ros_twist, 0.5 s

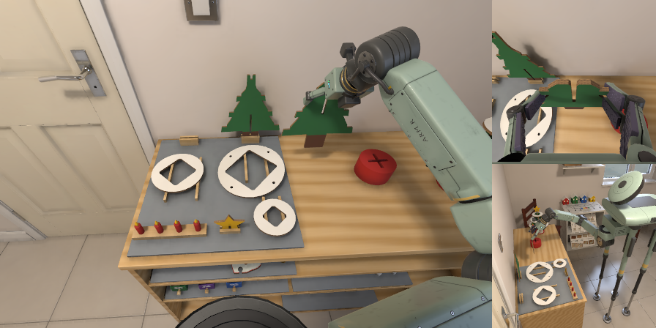R 783 -246 267, 68 1 -73, 1 -100 -1, 96. Base. Head -3 46. Camera 236 -4 597, 70 -3 -72, -5 -100 0

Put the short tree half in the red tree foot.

twist: {linear: {x: -0.033, y: -0.230, z: -0.013}, angular: {x: 0.00, y: 0.00, z: 0.00}}
gripper: {position: 0.086}
cmd_vel: {linear: {x: 0.000, y: 0.000}, angular: {z: 0.000}}
head: {pan: 0.00, tilt: 0.00}
